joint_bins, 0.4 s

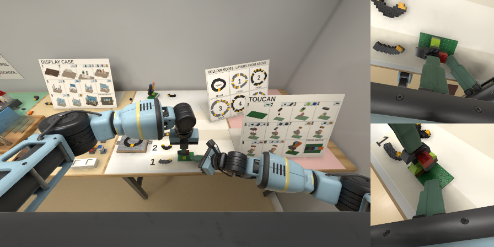R joints 61 42 -81 109 -146 27 19, 441 -40 18, 41 69 -60, 86 -51 -1, 0. L joints 92 12 -92 88 75 -85 78, 455 5 75, 0 1 -100, 2 -100 -1, 0. Torso joints 471. Base. Head 0 48. Camera 148 0 589, 67 0 -74, 0 -100 0

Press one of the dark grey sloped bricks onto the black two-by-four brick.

128 128 128 128 128 128 128 0 133 129 133 132 132 122 129 1 128 128 128 128 128 128
